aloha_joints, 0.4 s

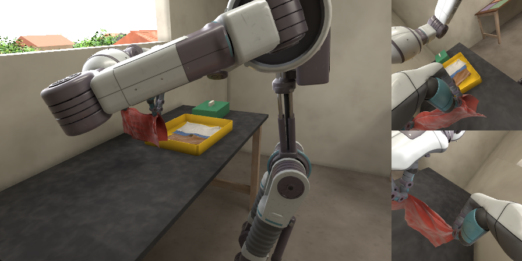R joints 59 45 -51 98 87 -73 -36, 655 -150 247, -1 1 -100, 24 97 1, 0, tips 18 43 152, 27 59 153, 6 63 153. L joints 74 31 -78 113 89 -64 -28, 471 -104 249, 0 0 -100, 24 97 -1, 0, tips 20 -45 153, 30 -61 154, 6 -59 152. Torso joints 570. Base. Camera -16 906 565, 28 -90 -35, -96 -29 -3
[1.293, 0.544, -1.361, 1.971, 1.560, -1.114, -0.493, 0.00, 0.020, -0.045, 0.153, 0.030, -0.061, 0.154, 0.006, -0.059, 0.152, 1.034, 0.781, -0.886, 1.704, 1.525, -1.271, -0.625, 0.00, 0.018, 0.043, 0.152, 0.027, 0.059, 0.153, 0.006, 0.063, 0.153, 0.570, 0.000, 0.000, 0.000]

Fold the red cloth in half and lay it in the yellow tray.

[1.301, 0.483, -1.374, 1.980, 1.509, -1.114, -0.415, 0.00, 0.024, -0.068, 0.144, 0.029, -0.045, 0.147, 0.006, -0.055, 0.150, 1.008, 0.846, -0.857, 1.741, 1.562, -1.275, -0.651, 0.00, 0.024, 0.063, 0.145, 0.029, 0.045, 0.148, 0.006, 0.058, 0.150, 0.570, 0.000, 0.000, 0.000]
